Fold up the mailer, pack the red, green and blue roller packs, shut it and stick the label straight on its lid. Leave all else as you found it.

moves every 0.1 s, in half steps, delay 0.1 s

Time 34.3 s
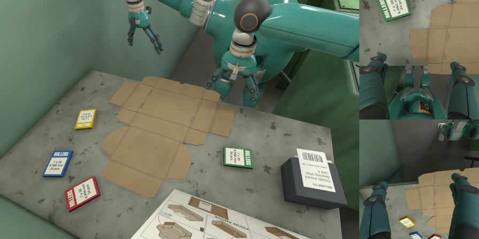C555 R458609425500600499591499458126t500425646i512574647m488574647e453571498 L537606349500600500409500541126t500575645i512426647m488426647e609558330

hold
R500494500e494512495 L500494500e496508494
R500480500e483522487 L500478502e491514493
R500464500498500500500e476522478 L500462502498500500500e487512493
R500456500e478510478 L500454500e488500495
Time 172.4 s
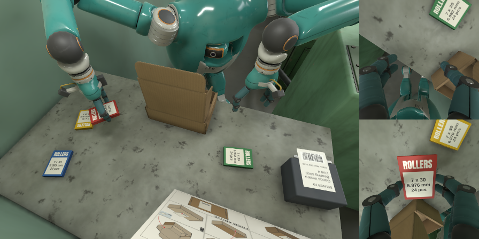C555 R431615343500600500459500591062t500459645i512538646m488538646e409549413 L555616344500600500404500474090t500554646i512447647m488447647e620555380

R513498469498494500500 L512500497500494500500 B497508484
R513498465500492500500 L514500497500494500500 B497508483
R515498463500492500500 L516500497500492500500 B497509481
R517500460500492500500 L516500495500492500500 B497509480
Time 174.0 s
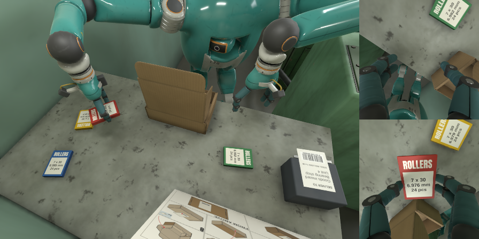C555 R431615343500600500459500591062t500459645i512538646m488538646e414563414 L555616344500600500404500473090t500554646i512447647m488447647e625555371

R518498454500492502500e514516451 L518500495500492500500 B496511478
R518498456500490502500e516508452 L518500497500492500500 B496511478
R519498458500492500500e515510459 L518500495500492500500 B496510479
R517500460500492500500 L514500495500492500500 B497510480
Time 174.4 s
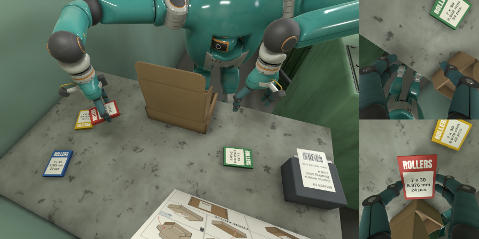C555 R432615342500600500459500591062t500459645i512538646m488538646e418567415 L555616344500600501404500473090t500554646i512447647m488447647e626555368

R515500463500492500500 L512498495500492500500 B497509481
R515498465498492500500 L514500495500492500500 B497508482
R513498469498494500500 L514500495500494500500 B497508484
R512498471500494500500 L510500497498494500500 B498507485
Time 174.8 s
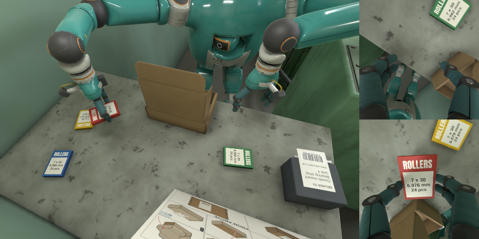C555 R431615343500600500459500591062t500459645i512538646m488538646e422569415 L555616344500600501404500473090t500554646i512447647m488447647e626555366

R512498473500494502500 L510500497 B498506486
R508498475 L510500495500496500500 B498506488
R506498481500496500500 L508500497500496500500 B498505490
R509498483 L508500499500496500500 B499504492
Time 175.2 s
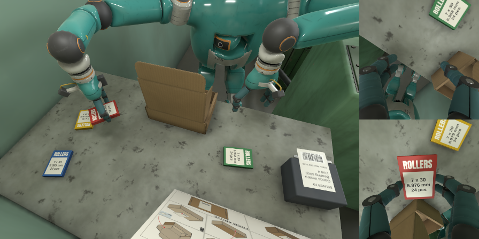C555 R431615343500600500459500591062t500459645i512538646m488538646e426571415 L555616344500600500404500474090t500554646i512447647m488447647e627555364

R505498488 L504500498 B499503493
R503500490500498500500 L502500498500498500500 B499503495
L502500500
R502498498 B500500499
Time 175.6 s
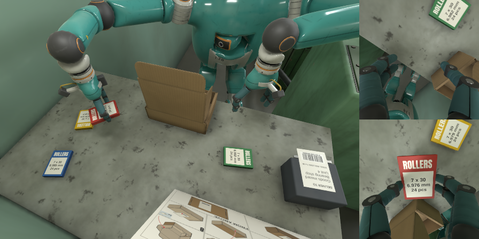C555 R431615343500600500459500591062t500459645i512538646m488538646e428571415 L555616344500600500404500474090t500554646i512447647m488447647e627555363

hold
hold
hold
hold
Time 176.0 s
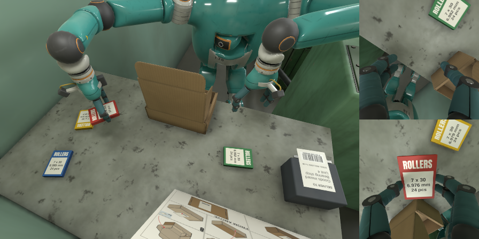C555 R431615343500600500459500591062t500459645i512538646m488538646e428572415 L555616344500600500404500474090t500554646i512447647m488447647e627555363

R515498531500514500500
R529498564500530500500
R542496591500542500500
R551498606500550500500
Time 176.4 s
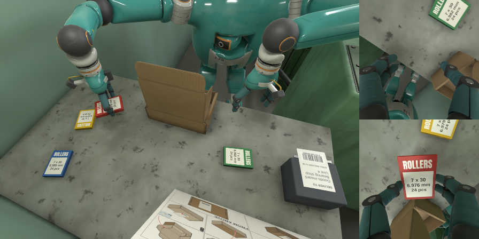C555 R435615351500600500473500596062t500459645i512538646m488538646e425570421 L555616344500600500404500474090t500554646i512447647m488447647e627555363

R556498612500554500500
R556496612500554500500
R559496609500552500500
R567496601502548498500
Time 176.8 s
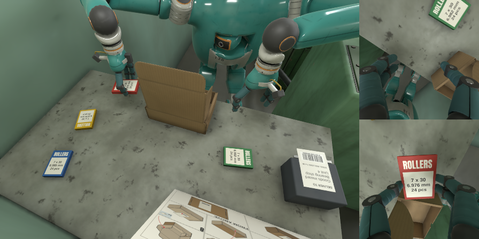C555 R447614375499600499511501599062t500459645i512538646m488538646e421564442 L555616344500600500404500474090t500554646i512447647m488447647e627555363

R586498571502538498500
R605498535502526500500
R614500492
R611500461e513536368
